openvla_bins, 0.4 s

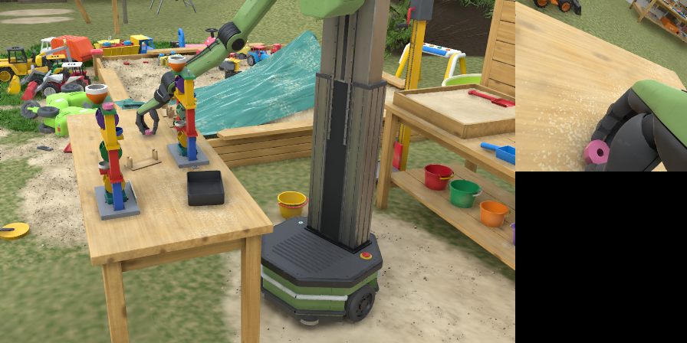R -431 -160 2140, 0 91 41, -99 -6 12, 23, tips 14 25 124, 21 63 126, 5 63 126, -12 57 122. Base. Camera 776, 1 -91 -42

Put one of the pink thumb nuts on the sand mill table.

128 132 129 128 128 128 20 128 128 128 128 128 128 128 128 128 128 128 128 128 128 128
